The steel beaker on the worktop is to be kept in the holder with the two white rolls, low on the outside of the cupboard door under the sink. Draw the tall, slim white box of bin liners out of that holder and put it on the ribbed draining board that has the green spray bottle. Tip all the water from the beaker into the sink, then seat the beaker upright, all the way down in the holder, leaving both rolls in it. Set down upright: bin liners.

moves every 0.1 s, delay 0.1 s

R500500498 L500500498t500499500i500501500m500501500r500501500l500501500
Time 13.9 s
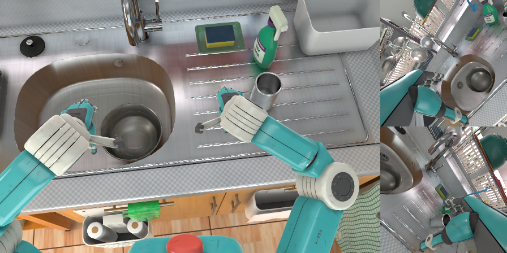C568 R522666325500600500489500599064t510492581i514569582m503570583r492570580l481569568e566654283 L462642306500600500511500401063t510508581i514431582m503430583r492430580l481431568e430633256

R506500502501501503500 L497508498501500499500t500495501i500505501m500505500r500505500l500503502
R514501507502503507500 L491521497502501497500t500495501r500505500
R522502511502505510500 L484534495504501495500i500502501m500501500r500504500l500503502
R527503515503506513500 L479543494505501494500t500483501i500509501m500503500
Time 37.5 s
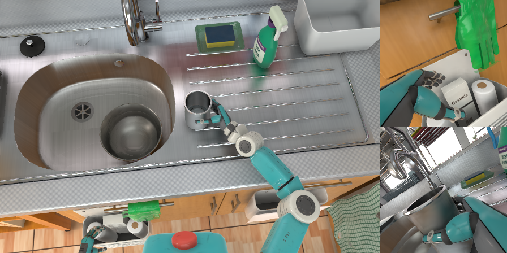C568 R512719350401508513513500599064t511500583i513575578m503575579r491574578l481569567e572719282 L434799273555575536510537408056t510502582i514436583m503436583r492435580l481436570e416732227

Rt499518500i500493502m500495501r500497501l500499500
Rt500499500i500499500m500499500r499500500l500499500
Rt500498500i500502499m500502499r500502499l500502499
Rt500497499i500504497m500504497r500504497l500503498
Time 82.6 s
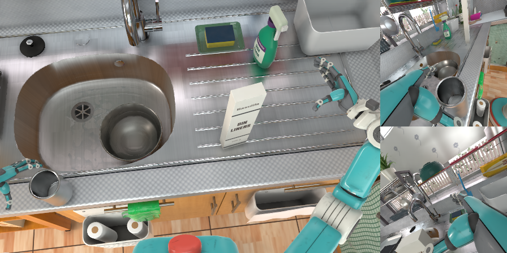C568 R566652335402507519519500598064t510475570i514587570m502588571r492588569l479583554e580684272 L412698293547584473452499412063t510524570i514412570m502412571r492412569l479417554e414675244

L503497500500514514500
L503497500500513514500
L503498500500513514500
L503498500500514514500
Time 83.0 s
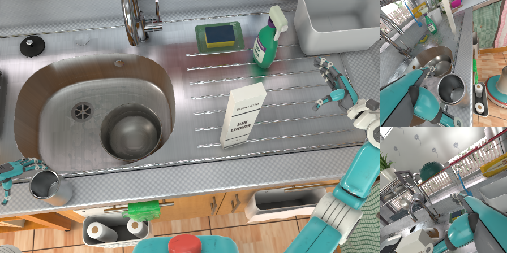C568 R566652335402507519519500598064t510475570i514587570m502588571r492588569l479583554e580684272 L412697293520592466435486425063t510524570i514412570m502412571r492412569l479417554e415673248

L503498500500514514500
L503498500500514514500
L502498500500513514500
L502498500500513513500
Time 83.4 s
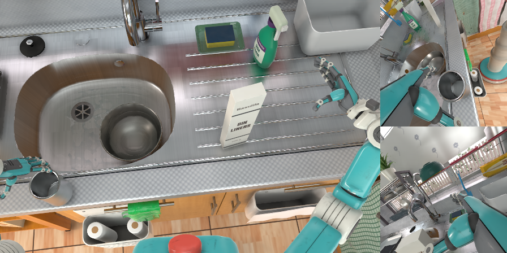C568 R566652335402507519519500598064t510475570i514587570m502588571r492588569l479583554e580684272 L412696294493593464426471440063t510524570i514412570m502412571r492412569l479417554e416671249

L503498499500514513500
L503498499500514514500
L502498499500513514500
L502498500500513514500
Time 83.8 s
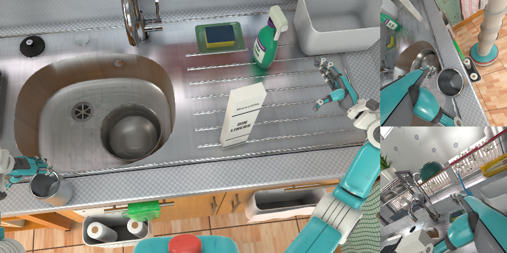C568 R566652335402507519519500598064t510475570i514587570m502588571r492588569l479583554e580684272 L412696295468589468422456455063t510524570i514412570m502412571r492412569l479417554e416670250

L502499500500513513500
L502499499500512511500
L501499498500509509500
L501499498500505506500
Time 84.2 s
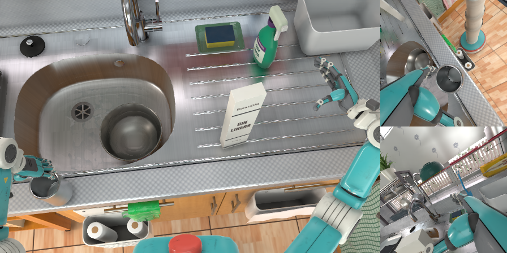C568 R566652335402507519519500598064t510475570i514587570m502588571r492588569l479583554e580684272 L412695295447582476425442469063t510524570i514412570m502412571r492412569l479417554e416670250

hold
hold
Lt501498504i501504504m500505507r498504505l497504505
Lt500490509i500507506m500510508r499511509l499507509
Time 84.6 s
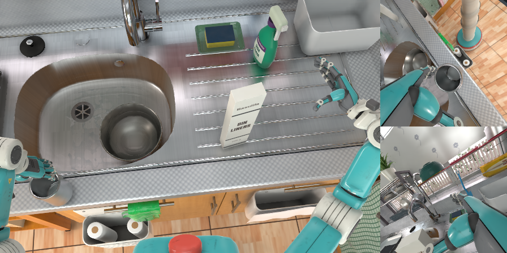C568 R566652335402507519519500598064t510475570i514587570m502588571r492588569l479583554e580684272 L412695295444580478426439471063t510524570i514412570m502412571r492412569l479417554e416670250

Lt500484511i500517510m500516508r500519509l501506507
Lt499477508i500520508m500519505r500521507l501507507
Lt500472504i500521506m500518504r500521504l501517510
Lt500469502i499517503m500516503r500515502l497518510
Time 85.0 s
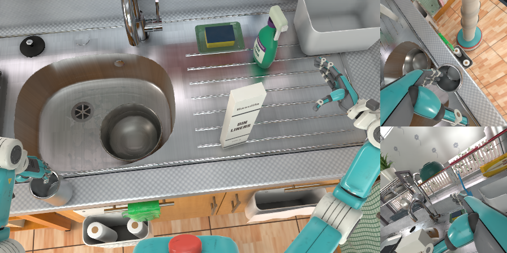C568 R566652335402507519519500598064t510475570i514587570m502588571r492588569l479583554e580684272 L412695295444580477426439471063t510505582i515432581m502431581r491434579l479426564e416670250

Lt502468497m500511501l497520507
Ll501519503
Lt501487497m500503500l505518501
Ll507517498
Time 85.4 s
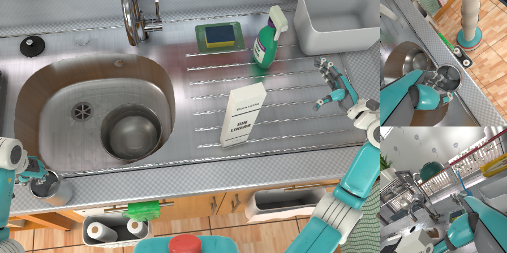C568 R566652335402507519519500598064t510475570i514587570m502588571r492588569l479583554e580684272 L412695295444580477426439471016t511471580i514445583m502445582r491445581l478451573e416670250

Ll507516495
Ll506516493
L500501499l505514491
L500509498l503511490
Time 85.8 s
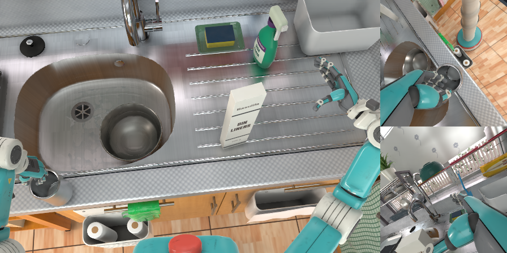C568 R566652335402507519519500598064t510475570i514587570m502588571r492588569l479583554e580684272 L412695295444580477426439471013t511468580i514445583m502446583r491445581l487472567e416670250

L500518498l502507492
L499524497501500499500l502504493
L499527497l501502494
L500524498l500501494
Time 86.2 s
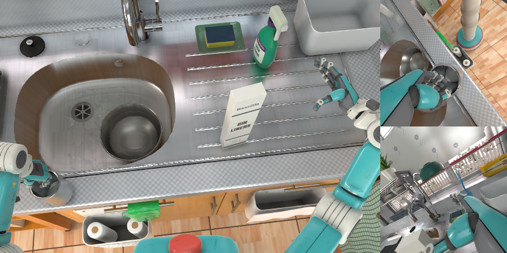C568 R566652335402507519519500598064t510475570i514587570m502588571r492588569l479583554e580684272 L412703295444580478426440470013t511468580i514445583m502446583r491445581l490482557e416672249

L500520498l500500495
L500515498l500500495
L501511498l500499495
L501506499l499499495
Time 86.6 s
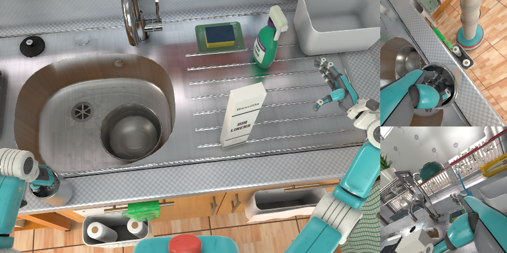C568 R566652335402507519519500598064t510475570i514587570m502588571r492588569l479583554e580684272 L412711295444580478426440470013t511468580i514445583m502446583r491445581l490482550e415675247

Ll499499495
Ll499498495
Ll499498495
Lt499507502i500495499m500495500r500495500l499498496
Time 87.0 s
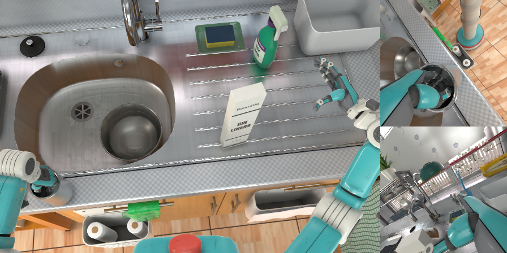C568 R566652335402507519519500598064t510475570i514587570m502588571r492588569l479583554e580684272 L412712295444580478426440470013t511468580i514445583m502446583r491445581l489480543e415675247

Lt499518502i500492500m500484500r500486500l499497496
Lt499526502i502479495m500478498r499480496l499497496
Lt500526501i502482495m500481497r499479494l499497497
Lt505530501i501485494m501481494r499479491l499498498
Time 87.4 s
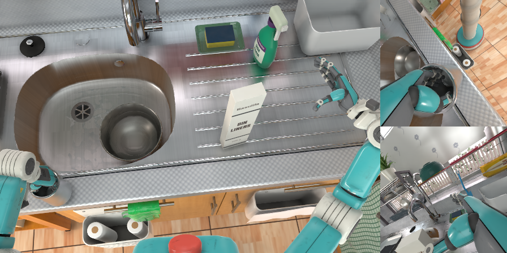C568 R566652335402507519519500598064t510475570i514587570m502588571r492588569l479583554e580684272 L412712295444580478425440470031t509474580i514435582m502432583r492434581l487477538e415675247

Lt512534501i500492496m501479490r498480490
Lt520536500i500495498m501479489r497481488
Lt523540498m500480487r495482486
Lt523544497m500480486r493484487
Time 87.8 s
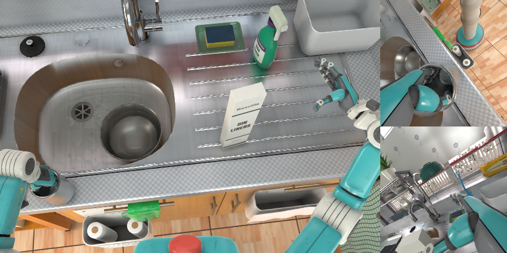C568 R566652334402507519519500598064t510475570i514587570m502588571r492588569l479583554e580684272 L412712295444580478426440470044t509472579i515418576m503417581r492420577l486475536e415675247

hold
hold
L500499498
L500496498
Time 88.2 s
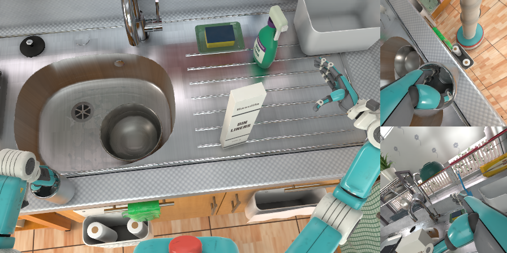C568 R566652334402507519519500598064t510475570i514587570m502588571r492588569l479583554e580684272 L412711295444580478426440470046t511470579i515418576m503409577r491415575l486475536e415675248

L500493498
L500490498
L501490498
L501491498
